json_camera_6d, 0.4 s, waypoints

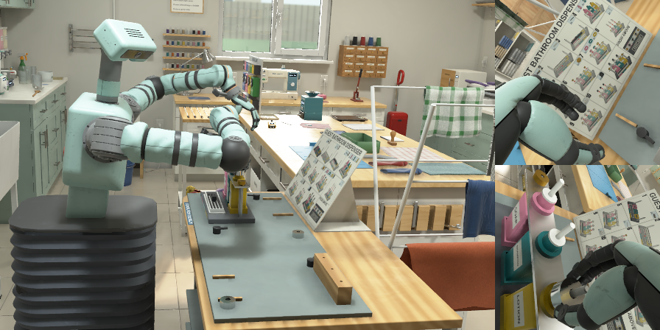R -28 15 1859, -2 98 21, 58 -16 80, 28, tips 12 18 104, 20 58 105, 5 59 105. L -8 -137 2056, -4 97 23, -98 -8 17, 41, tips 13 -13 104, 20 -66 106, 6 -66 105. Base. Camera 631, 5 -97 -24
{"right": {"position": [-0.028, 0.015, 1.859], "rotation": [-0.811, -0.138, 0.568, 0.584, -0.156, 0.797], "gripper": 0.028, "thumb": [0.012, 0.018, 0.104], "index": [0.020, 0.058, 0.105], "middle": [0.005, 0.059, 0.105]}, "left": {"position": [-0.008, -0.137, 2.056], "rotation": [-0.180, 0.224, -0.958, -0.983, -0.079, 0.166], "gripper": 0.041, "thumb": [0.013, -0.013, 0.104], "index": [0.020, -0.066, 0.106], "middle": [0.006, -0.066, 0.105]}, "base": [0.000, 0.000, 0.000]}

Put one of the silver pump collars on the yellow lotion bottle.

{"right": {"position": [-0.028, 0.019, 1.860], "rotation": [-0.559, -0.182, 0.809, 0.829, -0.086, 0.553], "gripper": 0.013, "thumb": [0.013, 0.034, 0.100], "index": [0.019, 0.052, 0.104], "middle": [0.005, 0.051, 0.103]}, "left": {"position": [-0.008, -0.137, 2.056], "rotation": [-0.180, 0.223, -0.958, -0.983, -0.078, 0.166], "gripper": 0.041, "thumb": [0.013, -0.013, 0.104], "index": [0.020, -0.066, 0.106], "middle": [0.006, -0.066, 0.105]}, "base": [0.000, 0.000, 0.000]}
